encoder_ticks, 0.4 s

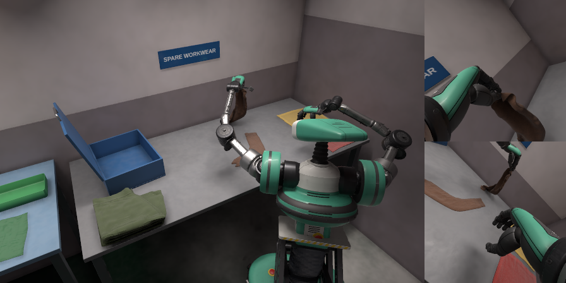R joints 123 35 -73 102 -88 64 -163, 553 37 203, 12 17 -98, 57 79 21, 48, tips 15 15 125, 21 79 126, 4 78 126, -13 79 121, -27 81 109. L joints 126 54 -78 57 84 -37 -2, 802 429 301, 66 -1 -75, -75 7 -66, 0, tips 14 -38 125, 21 -49 125, 3 -48 126, -12 -47 121, -28 -49 110. Torso joints 90. Base. Camera -898 207 1003, 81 21 -55, 22 -97 -4
3443,2446,1222,3205,1042,2778,198,48,15,15,125,21,79,126,4,78,126,-13,79,121,-27,81,109,3483,2659,1157,2697,3008,1628,2024,0,14,-38,125,21,-49,125,3,-48,126,-12,-47,121,-28,-49,110,90,0,0,2048

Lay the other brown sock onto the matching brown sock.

3444,2446,1222,3205,1042,2778,198,48,15,15,125,21,79,126,4,78,126,-13,79,121,-27,81,109,3490,2648,1097,2732,2944,1656,2139,1,19,-73,107,19,-31,116,5,-38,121,-12,-48,121,-28,-50,110,90,0,0,2048
